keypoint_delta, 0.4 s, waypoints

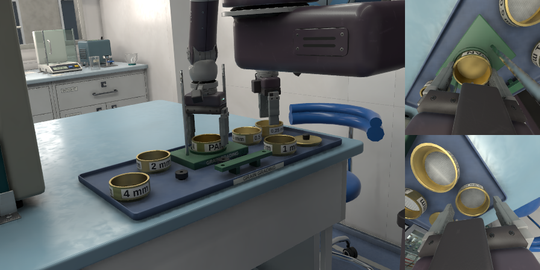R 181 291 1208, 1 100 -1, -13 1 99, 94. L -6 298 1033, 0 100 1, 92 1 -38, 82. Base. Camera 351, -2 27 96, 100 6 0

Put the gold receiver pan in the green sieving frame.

R501528501499501500499500500 L500501501491499503508499493 B500500500
